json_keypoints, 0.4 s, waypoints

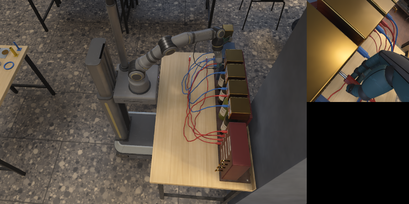R 566 112 311, 14 26 -96, 1 -97 -26, 10, tips 13 27 104, 17 49 105, 4 49 104. Base. Camera 296 -903 1476, -9 52 -85, 100 8 -5
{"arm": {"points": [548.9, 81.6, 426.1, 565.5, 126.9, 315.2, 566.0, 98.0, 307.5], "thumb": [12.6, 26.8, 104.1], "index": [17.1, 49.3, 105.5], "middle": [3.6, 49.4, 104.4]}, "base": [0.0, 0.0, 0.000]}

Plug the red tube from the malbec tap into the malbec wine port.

{"arm": {"points": [552.2, 81.8, 425.2, 574.7, 122.0, 314.0, 575.0, 102.7, 308.8], "thumb": [15.4, 46.1, 97.1], "index": [17.1, 36.4, 99.5], "middle": [3.5, 43.7, 101.8]}}
